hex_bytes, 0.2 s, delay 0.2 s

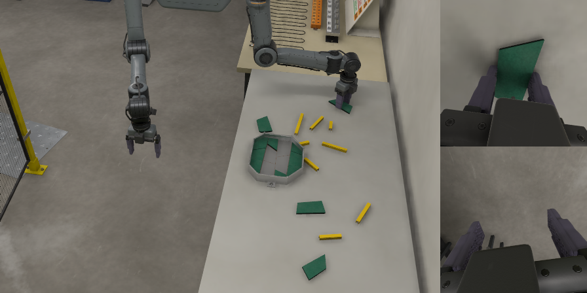R -279 1242 1383, 0 100 0, -98 0 18, 94. L 552 1285 1760, 0 100 0, -74 0 -67, 47. Base. Camera 1301, 0 66 75, 100 -1 0

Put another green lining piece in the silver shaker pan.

80080080080080080000084E9776AD8068036509C4800800800
